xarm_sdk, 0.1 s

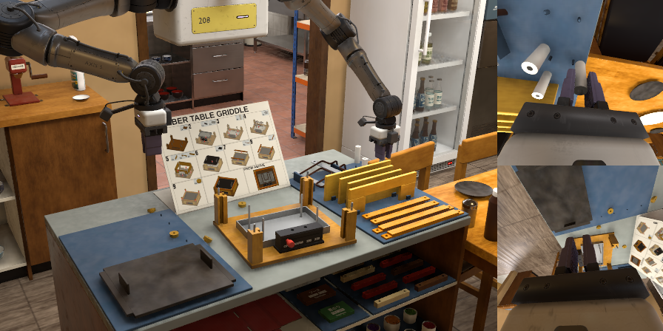R 341 -339 334, 0 -1 -100, -99 10 -1, 13. L 172 574 78, 0 0 -100, 0 100 0, 19. Base. Camera 1614 -820 846, -80 47 -38, 51 86 0
right.set_servo_cartesian([341.4, -338.8, 333.6, -179.7, -0.3, -95.9])
right.set_gripper_position(115)
left.set_servo_cartesian([172.1, 574.5, 78.2, -180.0, 0.0, 180.0])
left.set_gripper_position(172)
base.move(0.0, 0.0, 0.0)

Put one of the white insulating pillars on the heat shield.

right.set_servo_cartesian([341.5, -339.2, 333.8, -179.7, -0.4, -95.9])
left.set_servo_cartesian([175.0, 563.7, 103.2, -179.9, 0.0, 180.0])
left.set_gripper_position(0)
